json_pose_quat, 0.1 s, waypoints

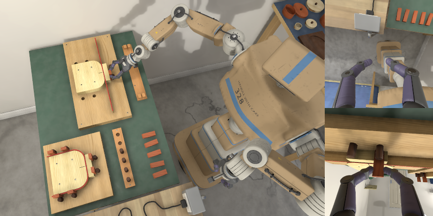R 546 -566 92, 76 -17 -63, 18 98 -4, 20, tips 0 -20 145, 0 17 146. L 360 190 333, 0 0 -100, 0 -100 0, 32, tips 0 24 146, 0 -24 147. Base. Camera 677 174 1327, -22 -32 -92, -89 45 6
{"right": {"position": [0.546, -0.566, 0.092], "rotation": [0.425, 0.075, 0.900, -0.057], "gripper": 0.020, "thumb": [0.000, -0.020, 0.145], "index": [0.000, 0.017, 0.146]}, "left": {"position": [0.360, 0.190, 0.333], "rotation": [0.001, -1.000, 0.000, 0.001], "gripper": 0.032, "thumb": [0.000, 0.024, 0.146], "index": [0.000, -0.024, 0.147]}, "base": [0.000, 0.000, 0.000]}

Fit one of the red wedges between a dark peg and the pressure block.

{"right": {"position": [0.546, -0.566, 0.091], "rotation": [0.424, 0.075, 0.901, -0.057], "gripper": 0.007, "thumb": [0.000, -0.021, 0.145], "index": [0.000, 0.018, 0.146]}, "left": {"rotation": [0.000, -1.000, 0.000, 0.001], "thumb": [0.000, 0.024, 0.147], "index": [0.000, -0.025, 0.147]}, "base": [0.000, 0.001, 0.000]}
